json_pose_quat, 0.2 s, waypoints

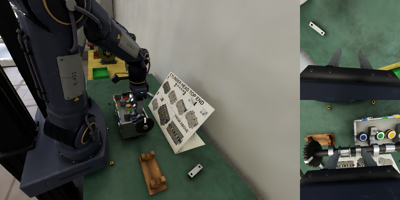R 318 -118 244, 0 -1 -100, 14 99 -1, 61. L 471 370 206, 0 0 -100, -80 60 0, 46. Base. Camera 122 -570 629, 41 71 -58, 88 -46 5
{"right": {"position": [0.318, -0.118, 0.244], "rotation": [0.001, -0.071, -0.997, 0.006], "gripper": 0.061}, "left": {"position": [0.471, 0.370, 0.206], "rotation": [0.000, -0.448, 0.894, 0.000], "gripper": 0.046}, "base": [0.000, 0.000, 0.000]}

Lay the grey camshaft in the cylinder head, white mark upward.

{"right": {"position": [0.322, -0.074, 0.252], "rotation": [0.000, -0.069, -0.998, 0.000], "gripper": 0.047}}
